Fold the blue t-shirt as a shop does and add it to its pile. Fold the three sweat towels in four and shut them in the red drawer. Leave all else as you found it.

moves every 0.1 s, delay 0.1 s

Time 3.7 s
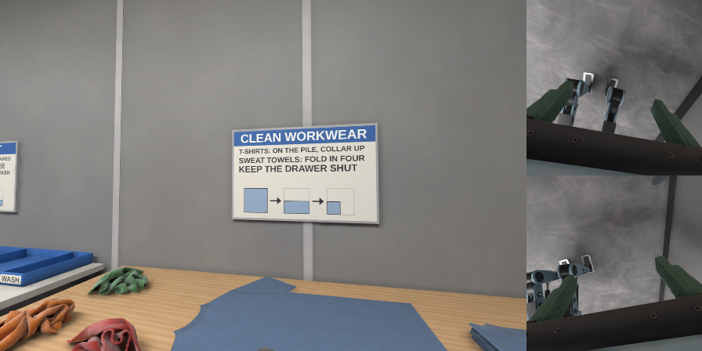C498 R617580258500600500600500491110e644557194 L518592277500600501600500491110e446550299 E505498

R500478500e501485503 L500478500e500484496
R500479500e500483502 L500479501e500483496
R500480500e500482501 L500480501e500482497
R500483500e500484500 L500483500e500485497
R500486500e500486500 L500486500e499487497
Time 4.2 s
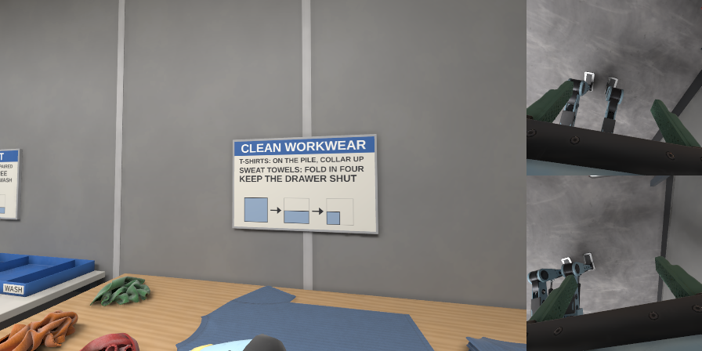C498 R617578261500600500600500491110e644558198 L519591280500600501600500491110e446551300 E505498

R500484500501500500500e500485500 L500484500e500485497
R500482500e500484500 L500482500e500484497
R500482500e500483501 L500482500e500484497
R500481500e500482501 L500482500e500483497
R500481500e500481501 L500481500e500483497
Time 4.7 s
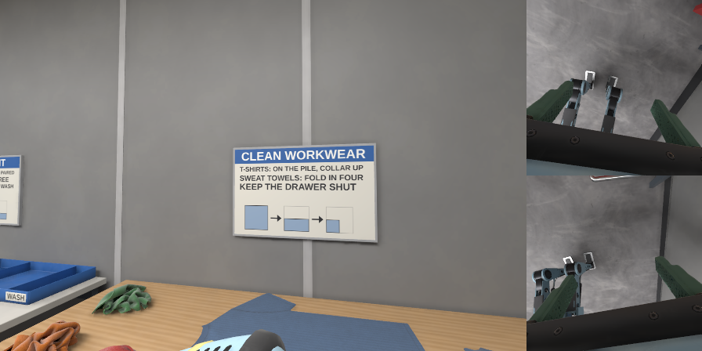C498 R617579264500600501600501491110e644559201 L519591283500600501600500491110e446552301 E505498

R500481500e500481501 L500481500e500483497
R500481500e500481501 L500480500e500482497
R500480500e500481500 L500480500e500481497
R500482500e500481499 L500482500e499482497
R500482500e500481499 L500483500e499483497
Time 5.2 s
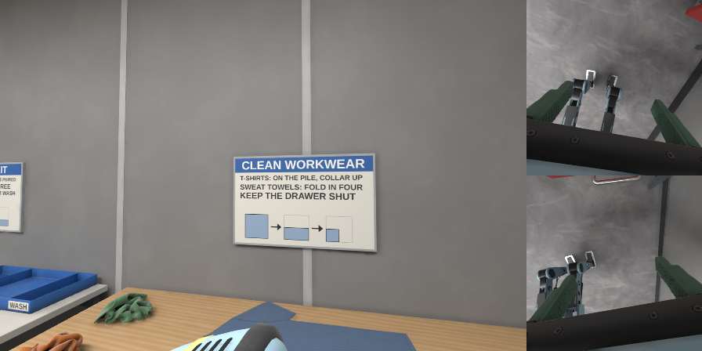C498 R618578266500600501600501491110e645559203 L519591286500600501600500491110e446553303 E505498

R500481500e500481500 L500482500e499482497
R500481500e500481500 L500480500e500482496
R500483500e500481499 L500482500501500500500e499482496
R500480500501500500500e500480498 L500481500e499480496
R500480500e500479498 L500481500e499481495
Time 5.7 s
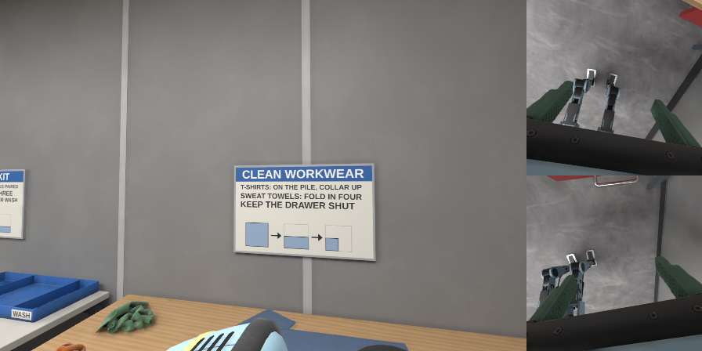C498 R618579270500600501600501491110e645559207 L519591289500600502600500491110e446554304 E505498

R500482500e500478498 L500481500e499481495
R500481500e500477498 L500481500e498479494
R500480499e499477497 L500481500e498479493
R500480500e499476497 L500480500e498479492
R499481500e499475496 L500480500e498479492
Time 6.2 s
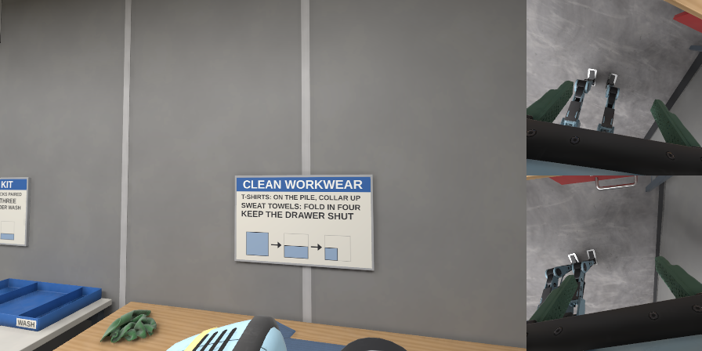C498 R619581276499600502600501491110e645559211 L520593295500600502600500491110e446555307 E505498

R499480500e499473496 L500480500e498479490
R500479500e499471494 L500480500e498478489
R500481500e498469493 L500481499e498479487
R500484500e498467492 L500484500e498481485
R500488500e497467491 L500489500e498483485
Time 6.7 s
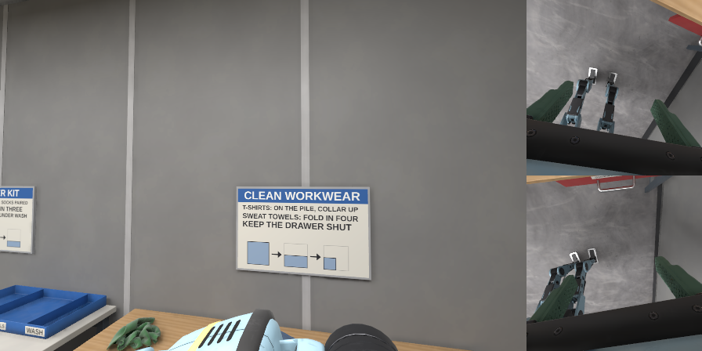C498 R619584287500600501600501491110e645557219 L521596306500600502600500491110e446557311 E505498

R500492501499500500500e498474494 L500494500499500500500e499491489
Re498485499 L500498501e500501494
R500502501498500500500 L500500501499500500500e501505499
L501499500
hold
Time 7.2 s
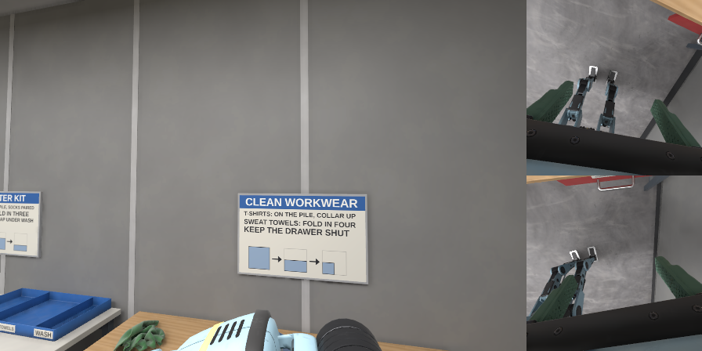C498 R620588294500600499600500490110e645554225 L522600313500600500600500491110e447562315 E505498

L500497500
hold
E500504
E498523
E494554
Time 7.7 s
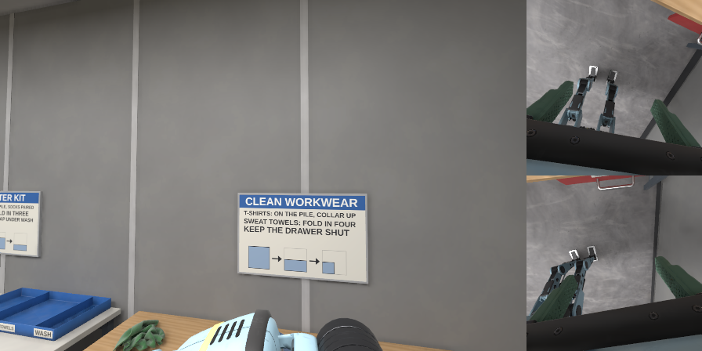C498 R620587294500600499600500491110e645554225 L522600313500600501600500491110e447562315 E505498

E489588
E486612
E486620
E487610
E490582
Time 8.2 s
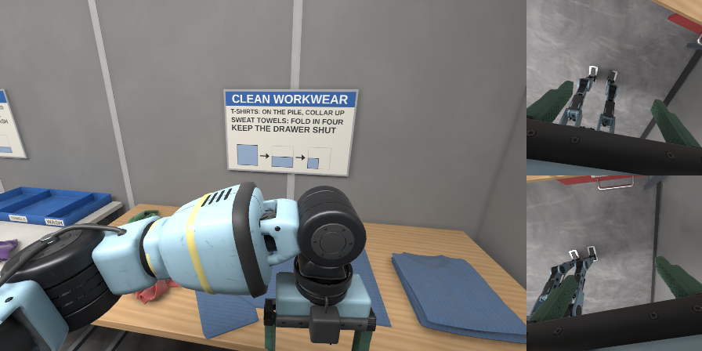C527 R616576300500600499600500496110e645543232 L517588313500600501600500497110e442551311 E502527

E494548
hold
hold
hold
hold
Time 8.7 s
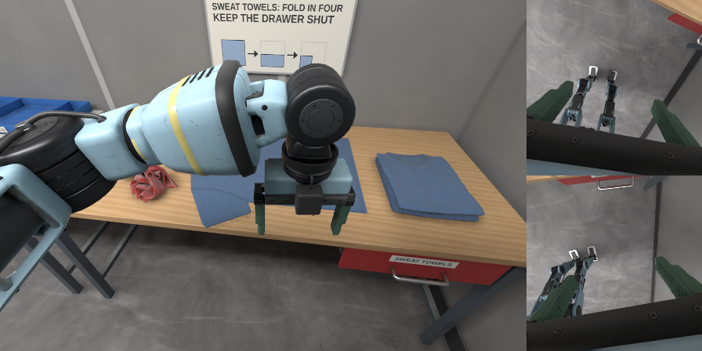C540 R614571304500600499600500499110e645538238 L514584315500600501600500500110e439546311 E500540

hold
hold
L490500498e489494499
L480501497e477489499
L473501497e472492498
L470503496e470500498
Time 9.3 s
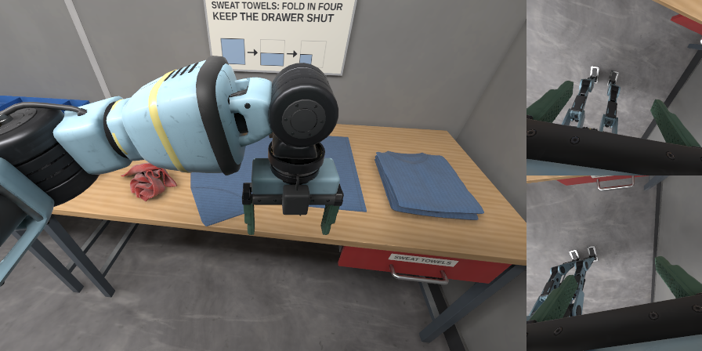C540 R614571305500600499600500499110e645538238 L507584315500600501600500500110e432543311 E500540

L468501496
L465502495
L462502494
L459503494
L456503494
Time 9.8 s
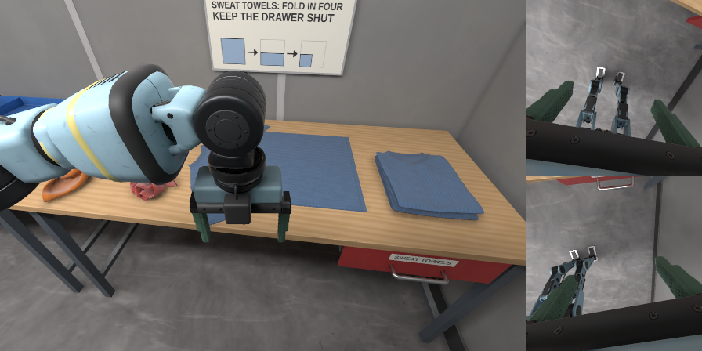C540 R614571305500600499600500499110e645538238 L485586312500600501600500500110e412545307 E500540

L455502494499500500500
L453503494
L452503493
L450503493
L449503493
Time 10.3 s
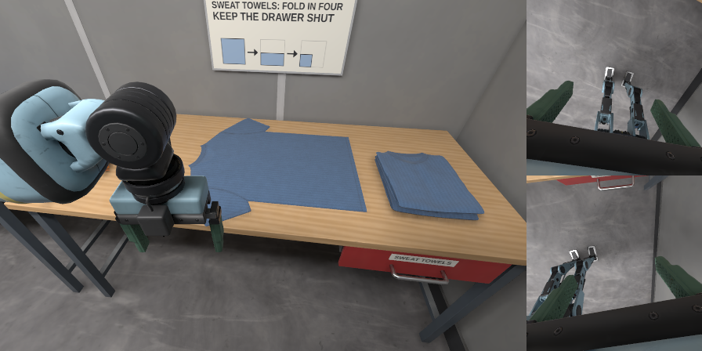C540 R614571305500600499600500499110e645538238 L459587308500600500600500500110e387549295 E500540

L449504493e457500462
L449503493
L449503493
L449503493
L450503494
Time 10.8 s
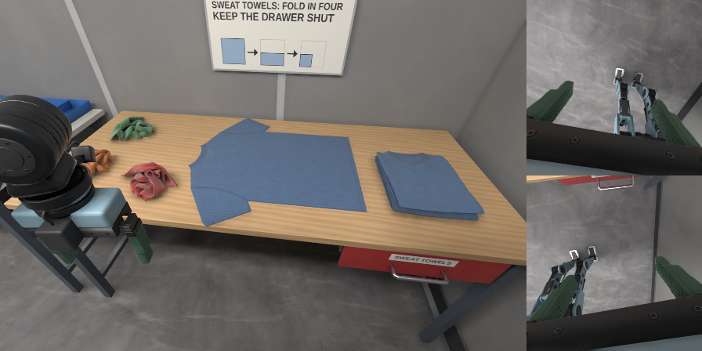C540 R614571305500600499600500499110e645538238 L434589305500600500600500500110e366549271 E500540

L451503494
L453503494
L454503494
L456503494
L459503494
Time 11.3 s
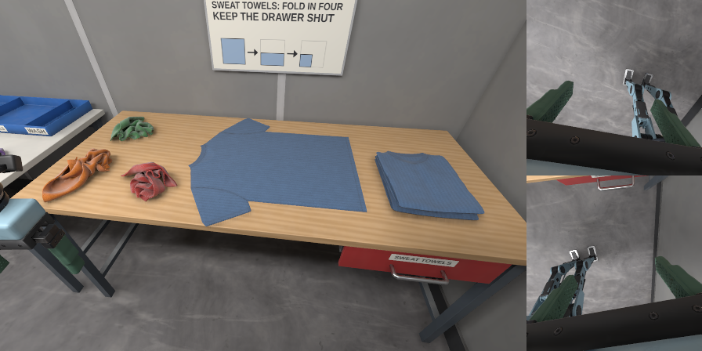C540 R614571305500600499600500499110e645538238 L408591301500600500600500500110e355549247 E500540

L462503495
L463503495
L466502496
L470502496
L473502497
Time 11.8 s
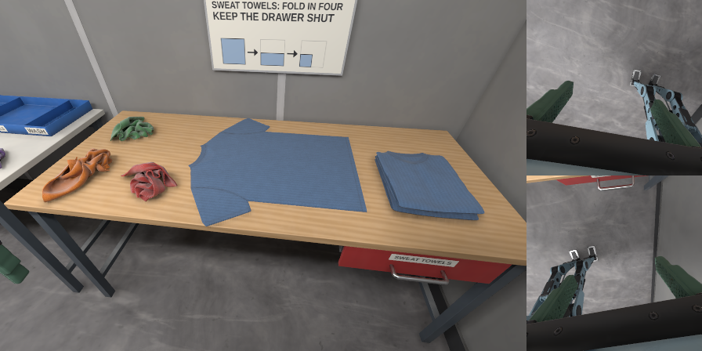C540 R614571305500600499600500499110e645538238 L389592299500600500600500500110e353547231 E500540

L477502497
L487501498
hold
hold
hold
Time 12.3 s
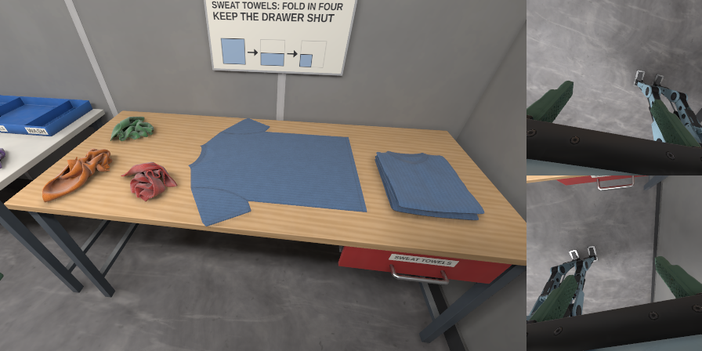C540 R614571305500600499600500499110e645538238 L383593298500600500600500500110e353546227 E500540

hold
E500502
E500519
E500548
E500579
E500596
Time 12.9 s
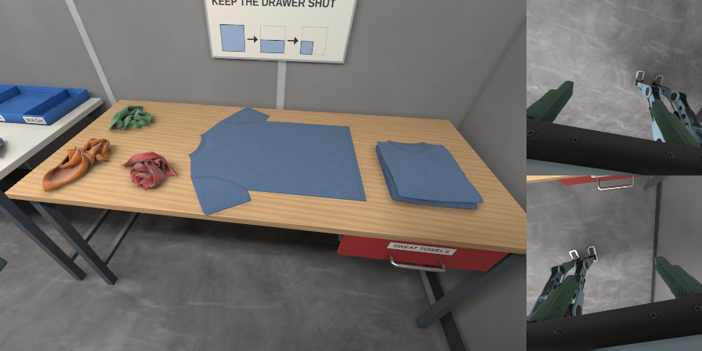C546 R614569306500600499600500499110e645536239 L383590299500600500600500500110e353544229 E500546

E500592
E500566
hold
hold
hold
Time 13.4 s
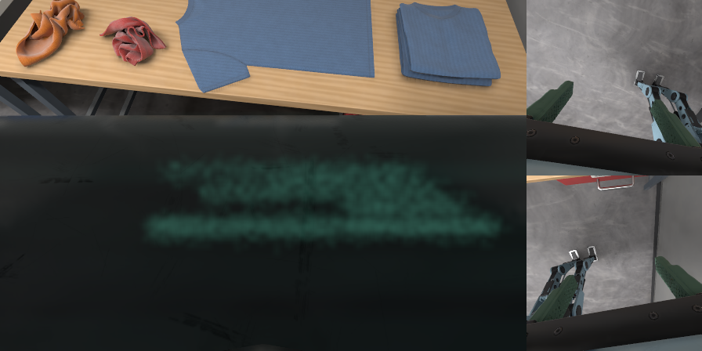C569 R614562311500600499600500499110e645530245 L383584305500600500600500500110e353538234 E500569

hold
hold
hold
L500500499501504499500
L500500499501507499500
L500500499501508499500
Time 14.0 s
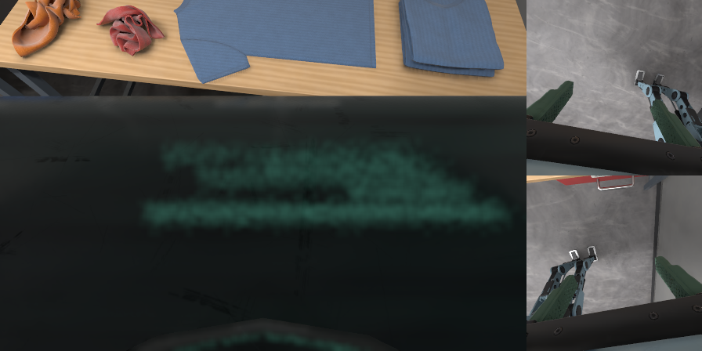C569 R614562311500600499600500499110e645530245 L383584305501600501600499494110e353538233 E500569

L500500499501509498500
L500500498501510498500
L500500498501510498500
L501500499501511498500
L501500499501512497500
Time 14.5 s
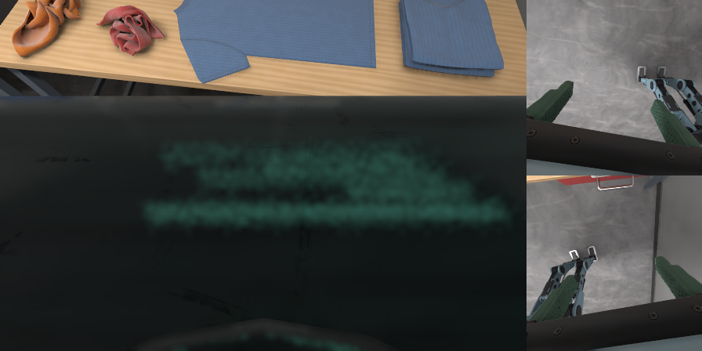C569 R614562311500600499600500499110e645530245 L383584304505600502597496476110e353537231 E500569

L501499498502513497500
L500500497502514498500
L501500497502514498500
L501500498501514497500
L501500498501515497500
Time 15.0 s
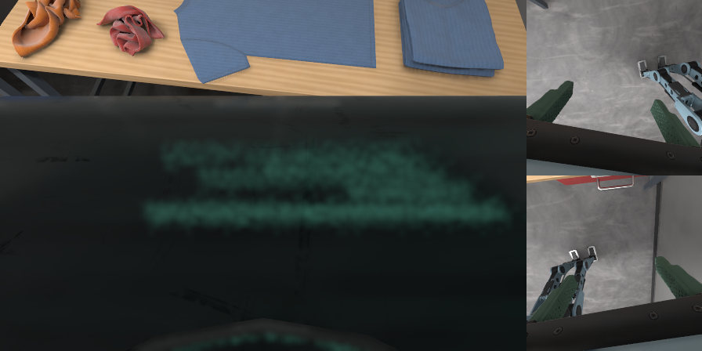C569 R614562311500600499600500499110e645530245 L384584303511599503587492451110e353537228 E500569

L500500497502516497500
L501500497502516497500e500503495
L501500497502516497500
L501499497502517496500
L501500497502517496500
